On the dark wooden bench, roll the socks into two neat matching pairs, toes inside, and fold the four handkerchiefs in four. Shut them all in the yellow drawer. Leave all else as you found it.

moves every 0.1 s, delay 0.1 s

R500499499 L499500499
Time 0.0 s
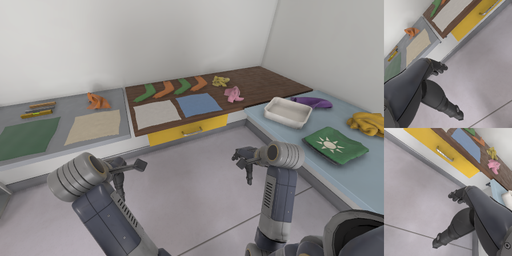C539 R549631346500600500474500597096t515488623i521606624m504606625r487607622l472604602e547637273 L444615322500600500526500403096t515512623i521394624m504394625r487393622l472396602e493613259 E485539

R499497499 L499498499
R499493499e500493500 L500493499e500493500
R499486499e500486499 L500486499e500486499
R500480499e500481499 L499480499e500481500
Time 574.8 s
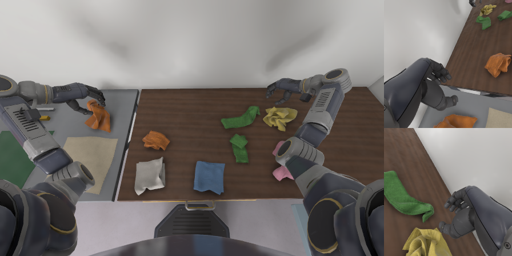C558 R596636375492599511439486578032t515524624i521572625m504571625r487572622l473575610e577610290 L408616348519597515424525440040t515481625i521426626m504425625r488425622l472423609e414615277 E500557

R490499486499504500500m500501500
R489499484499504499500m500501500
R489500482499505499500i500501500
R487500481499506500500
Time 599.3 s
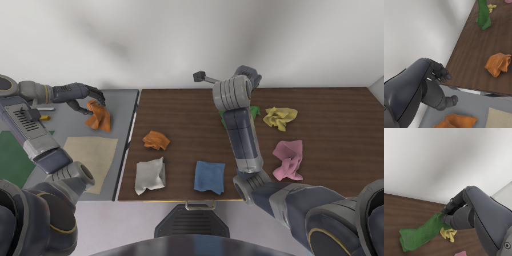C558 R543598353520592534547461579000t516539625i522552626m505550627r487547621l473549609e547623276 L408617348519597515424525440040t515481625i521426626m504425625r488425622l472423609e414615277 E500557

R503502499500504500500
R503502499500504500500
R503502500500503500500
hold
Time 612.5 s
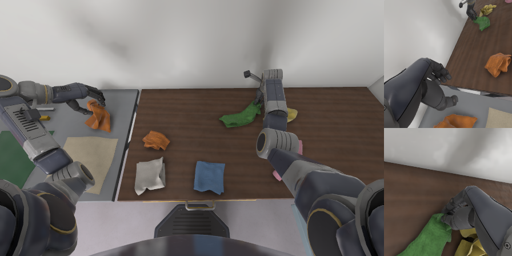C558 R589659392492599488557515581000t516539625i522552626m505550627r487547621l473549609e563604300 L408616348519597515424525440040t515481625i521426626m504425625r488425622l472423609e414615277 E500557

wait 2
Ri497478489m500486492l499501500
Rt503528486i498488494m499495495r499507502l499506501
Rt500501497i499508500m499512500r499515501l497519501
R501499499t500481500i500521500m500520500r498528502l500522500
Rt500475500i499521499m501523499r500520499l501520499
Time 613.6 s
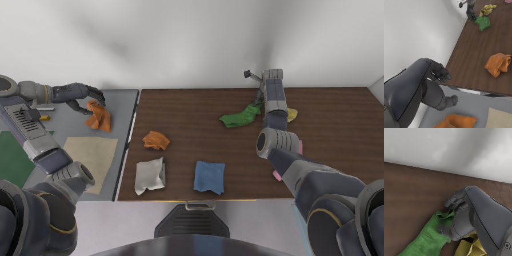C558 R589659393492599487557515581043t515518624i521576625m504576625r488576622l472577609e563604300 L408616348519597515424525440040t515481625i521426626m504425625r488425622l472423609e414615277 E500557

Rl500501500
R500498499
R501498499
R501498499
R501498499
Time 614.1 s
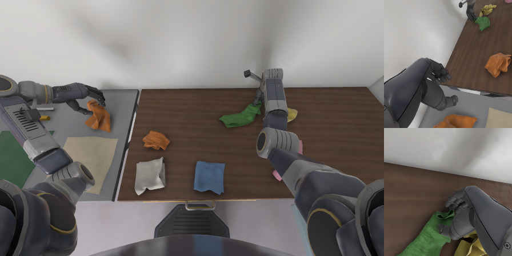C558 R589658393492599487557515581042t515518624i521575625m504575625r488576622l472578609e563604300 L408616348519597515424525440040t515481625i521426626m504425625r488425622l472423609e414615277 E500557

R501497500
hold
R501498499
R501498499
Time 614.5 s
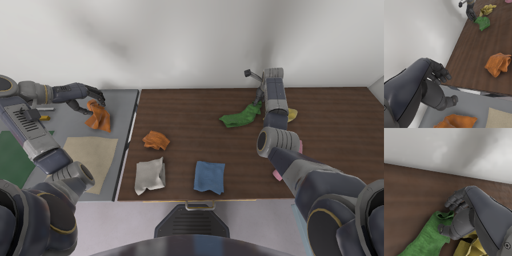C558 R589658393492599487557515581042t515518624i521575625m504575625r488576622l472578609e563604300 L408617348519597515424525440040t515481625i521426626m504425625r488425622l472423609e414615277 E500557

hold
R500498500
hold
hold
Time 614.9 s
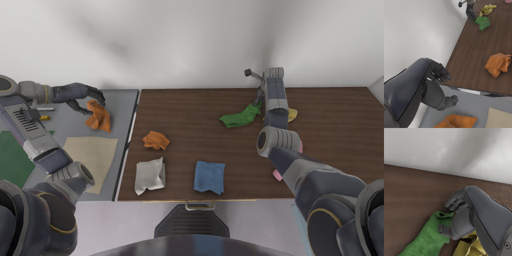C558 R589657393492599488557515581042t515518624i521575625m504575625r488576622l472578609e563603301 L408616348519597515424525440040t515481625i521426626m504425625r488425622l472423609e414615277 E500557

hold
hold
hold
R500496498501500500500
R500493498502500500500
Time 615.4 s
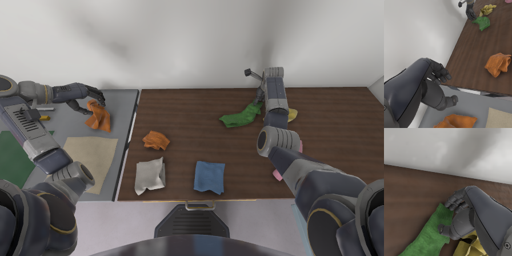C558 R589657393492599488557515581042t515518624i521575625m504575625r488576622l472578609e563604300 L408617348519597515424525440040t515481625i521426626m504425625r488425622l472423609e414615277 E500557

R500492499502499499500
R500492499502499499500
R499491498502499499500
R499490498502498499500
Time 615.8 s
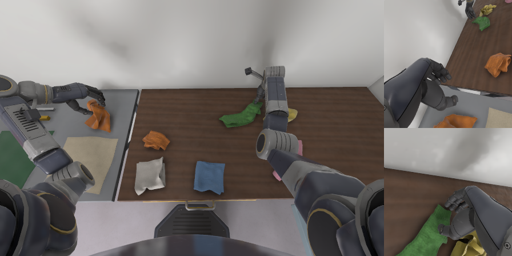C558 R589653393493599491556511582042t515518624i521575625m504575625r488576622l472578609e563606299 L408617348519597515424525440040t515481625i521426626m504425625r488425622l472423609e414615277 E500557

R499488499502498499500
R499488498502498499500
R498488498503498498500
R498487498503497498500
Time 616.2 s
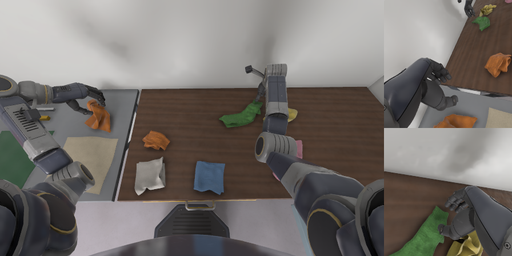C558 R588648393496600494554507584042t515518624i521575625m504575625r488576622l472578609e562608297 L408617348519597515424525440040t515481625i521426626m504425625r488425622l472423609e414615277 E500557

R497487498503492499500
R497487497502487500500
R496487496502485500500
R495486494502484500500
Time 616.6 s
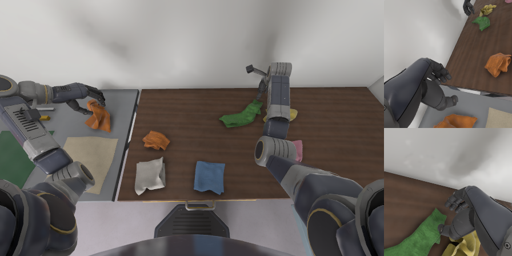C558 R587643393498600498539503592042t515518624i521575625m504575625r488576622l472578609e563609295 L408616348519597515424525440040t515481625i521426626m504425625r488425622l472423609e414615277 E500557

R493487492502484500500
R491487490502483500500
R490487488501483500500
R490488487501484500500
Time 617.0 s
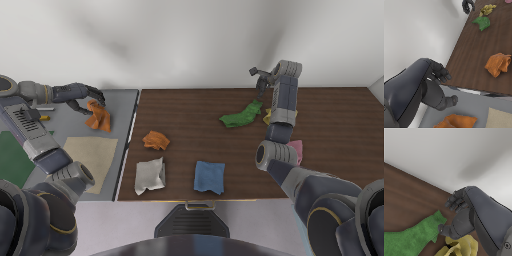C558 R583637389498600500514501599042t515518624i521575625m504575625r488576622l472578609e564612292 L408616348519597515424525440040t515481625i521426626m504425625r488425622l472423609e414615277 E500557

R489489487502485500500
R488490486502485501500
R488491486501486501500
R489492486501487500500
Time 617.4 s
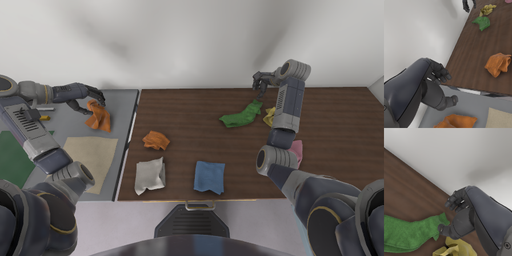C558 R577633383498600502491498600042t515518624i521575625m504575625r488576622l472578609e564614289 L408616348519597515424525440040t515481625i521426626m504425625r488425622l472423609e414615277 E500557

R489494486501488500500
R489494487501489500500
R490495488501490500500
R491496488501491500500
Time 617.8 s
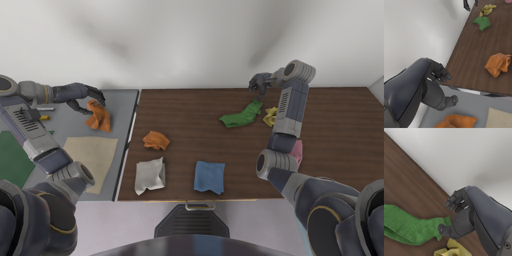C558 R572630378498600504474496597042t515518624i521575625m504575625r488576622l472578609e564616287 L408616348519597515424525440040t515481625i521426626m504425625r488425622l472423609e414615277 E500557

R492496490501492501500
R493497491500493501500
R494498491500494500500
R494498492500495500500
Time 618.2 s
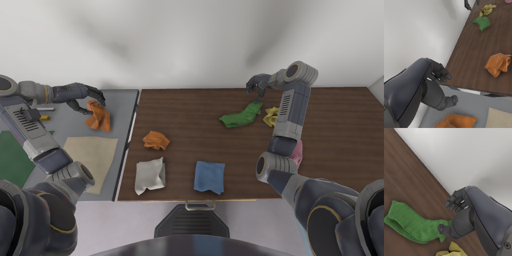C558 R569629374497600504464495593042t515518624i521575625m504575625r488576622l472578609e564617285 L408617348519597515424525440040t515481625i521426626m504425625r488425622l472423609e414615277 E500557

R497498495500497500500
hold
hold
hold
R499500498500497500500t500503500i500499500r500499500l500499500
